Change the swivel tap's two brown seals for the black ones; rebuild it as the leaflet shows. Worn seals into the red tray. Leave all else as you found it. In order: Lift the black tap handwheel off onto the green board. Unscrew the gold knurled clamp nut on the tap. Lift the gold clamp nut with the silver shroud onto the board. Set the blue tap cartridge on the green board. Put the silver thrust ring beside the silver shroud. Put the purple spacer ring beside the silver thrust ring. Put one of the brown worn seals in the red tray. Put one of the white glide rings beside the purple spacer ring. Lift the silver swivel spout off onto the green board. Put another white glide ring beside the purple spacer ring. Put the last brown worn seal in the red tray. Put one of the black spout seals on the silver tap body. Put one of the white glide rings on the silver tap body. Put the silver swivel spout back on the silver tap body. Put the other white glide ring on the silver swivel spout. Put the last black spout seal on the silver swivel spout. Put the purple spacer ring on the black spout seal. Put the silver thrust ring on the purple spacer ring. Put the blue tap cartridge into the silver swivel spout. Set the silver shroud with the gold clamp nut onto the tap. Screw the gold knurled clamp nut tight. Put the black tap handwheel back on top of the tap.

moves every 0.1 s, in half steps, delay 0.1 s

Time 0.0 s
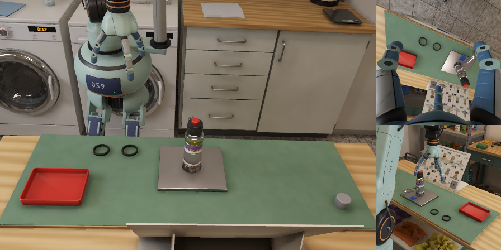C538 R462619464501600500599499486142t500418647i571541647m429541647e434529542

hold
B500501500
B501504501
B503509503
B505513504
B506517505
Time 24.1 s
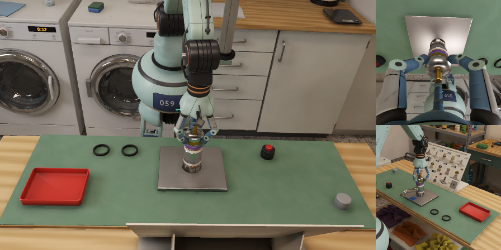C538 R514658431500600500407500538045t500470646i526515646m473515646e503538496

R499498502500390500500
R499498502501392498500
R499498502501390498500
R499498502500390500500
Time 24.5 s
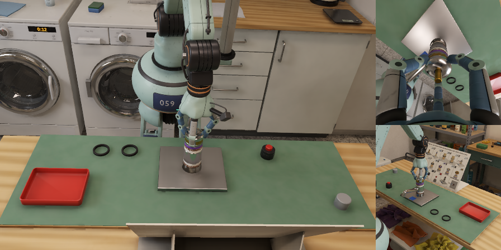C538 R514658431500600500410500457045t500470646i526515646m473515646e503538497

R499498502502392501500
R499498502502392501500
R497498501503390499500
R497498501501390498500
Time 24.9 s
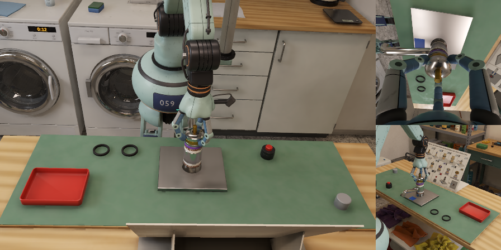C538 R514658432500600500471500404045t500470646i526515646m473515646e503538497

R498498499500390500500
R498498499500390500500
R500498500502390501500
R498498499502392501500
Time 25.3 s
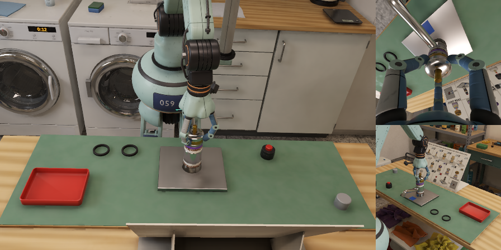C538 R514658432500600500552500415045t500470646i526515646m474515646e503538497

R498498499500390500500
R498498499500390500500
R498498499502390501500
R500498500502390501500
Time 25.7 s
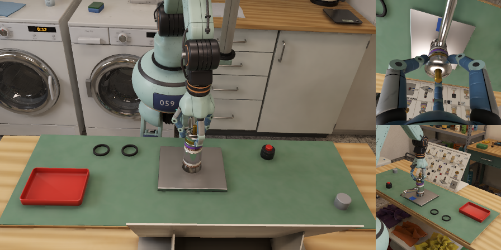C538 R514658432500600500598500481045t500470646i526515646m474515646e503538497

R500498500501390498500
R500498500501392498500
R500498500500390500500
R500498500500390500500
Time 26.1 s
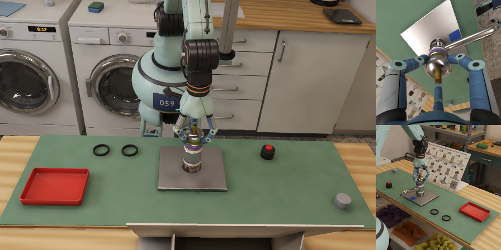C538 R514657432500600500580500560044t500470646i526515646m473515646e503538497

R500498500500390500500
R500498500500398500500
R500498500500436500500
R500498500500478500500
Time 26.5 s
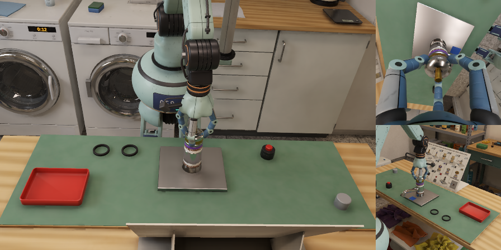C538 R514657432500600500521500598044t500470646i526515646m473515646e503538497

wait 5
R500496500
hold
hold
Rt500508498i491494497m509494497
Rt500499500i499500500m501500500
R500496500500504500500t500498500i502501500m498501500
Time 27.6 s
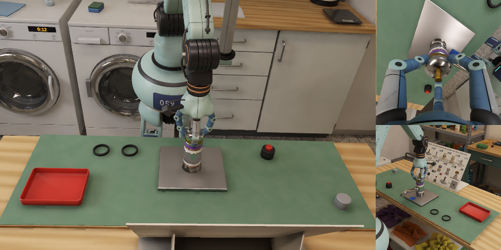C538 R514657432500600500502500600045t500469647i526515646m473515646e503537497

R500498500500516500500t500496500i503502500m497502500
R500500500500552500500t500495500i505503500m495502500
R499500502500588500500i505503500m495502500
R499500502500604500500i503502500m498501500
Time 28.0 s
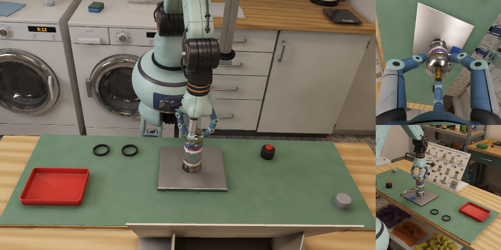C538 R514657432500600500529500596055t500464647i530518647m469518646e503537497

R500500500499610502500m499501500
R500500500499610502500
R500500500500608500500
R500500500500606500500
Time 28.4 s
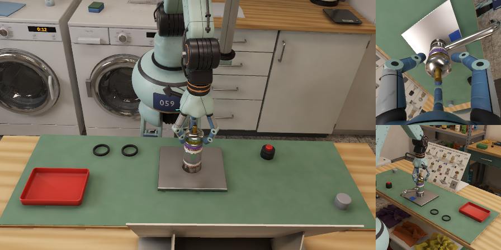C538 R514657432500600500590500543059t500463647i532519647m467519646e503537497

R500500500500610500500
R500500500500608500500
R500500500499608502500
R500500500499610502500
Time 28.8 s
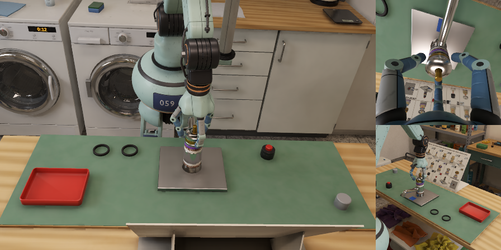C538 R514657432500600500593500463059t500463647i532519647m467519646e503537497

R500500500500610500500
R500500500500608500500
R500500500500608500500
R500500500497608501500
